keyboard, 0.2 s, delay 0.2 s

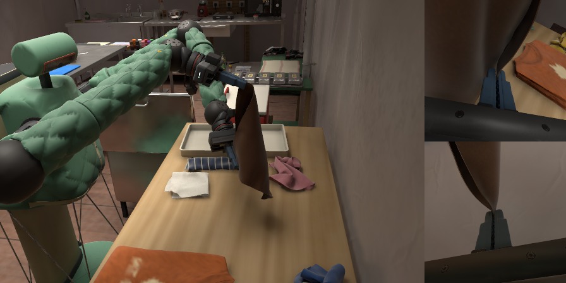R 67 288 896, 90 35 -25, 27 0 96, 2. L 51 535 887, 26 44 -86, -96 0 -29, 2. Base. Camera 746, -2 46 89, 100 4 0

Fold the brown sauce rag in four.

R> x2 L> a1 z2
